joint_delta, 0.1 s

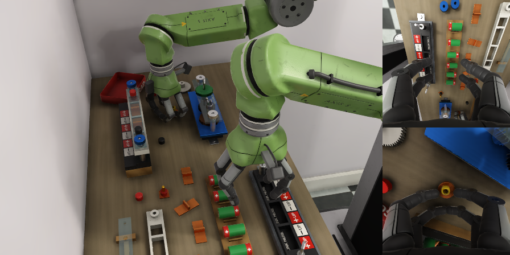R joints 6 14 15 55 148 102 23, 533 -246 5, 0 0 -100, -49 87 0, 23, tips 18 -19 131, 18 21 131, -18 6 130, -18 -6 130. L joints -5 -26 57 79 126 141 -49, 421 166 151, -1 0 -100, 100 1 -1, 56, tips 18 36 147, 18 -36 147, -18 -36 147, -18 36 147. Torso joints 829. Base. Camera 587 585 683, -11 -74 -66, -98 17 -3

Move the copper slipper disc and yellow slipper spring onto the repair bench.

R500500499500501498500501t500499500i500501500m500503501r500497501 L500500500500500500500501t500501500i500499500m500499500r500501500 B500500500
